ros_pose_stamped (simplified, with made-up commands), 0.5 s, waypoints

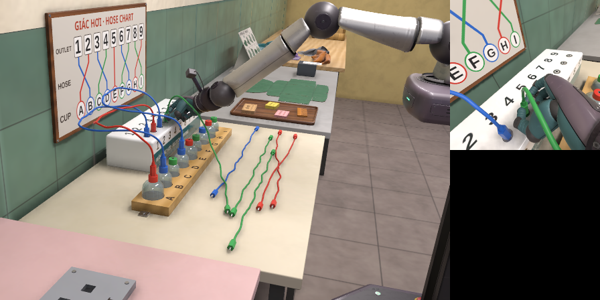R 868 0 112, 72 24 -65, 35 -94 5, 3, tips 23 33 107, 19 57 107, 7 46 63, -10 43 56, -22 42 51. Base. Camera 368 1385 566, 19 -92 -35, -97 -23 6
pose: {position: {x: 0.8677, y: 0.0004, z: 0.1123}, orientation: {x: -0.892, y: -0.169, z: -0.417, w: 0.054}}
gripper: {position: 0.0032}
thumb: {thumb_x: 0.0226, thumb_y: 0.0329, thumb_z: 0.1067}
index: {index_x: 0.0189, index_y: 0.0565, index_z: 0.1070}
middle: {middle_x: 0.0066, middle_y: 0.0456, middle_z: 0.0626}
ring: {ring_x: -0.0099, ring_y: 0.0428, ring_z: 0.0557}
little: {little_x: -0.0220, little_y: 0.0420, little_z: 0.0506}
base: {forward: 0.0000, left: 0.0000, turn_left: 0.000}

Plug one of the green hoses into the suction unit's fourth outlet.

pose: {position: {x: 0.8653, y: 0.0018, z: 0.0963}, orientation: {x: -0.893, y: -0.167, z: -0.413, w: 0.060}}
gripper: {position: 0.0000}
thumb: {thumb_x: 0.0204, thumb_y: 0.0541, thumb_z: 0.0939}
index: {index_x: 0.0228, index_y: 0.0375, index_z: 0.0937}
middle: {middle_x: 0.0066, middle_y: 0.0456, middle_z: 0.0627}
ring: {ring_x: -0.0103, ring_y: 0.0433, ring_z: 0.0553}
little: {little_x: -0.0213, little_y: 0.0413, little_z: 0.0504}
base: {forward: 0.0002, left: -0.0004, turn_left: 0.000}
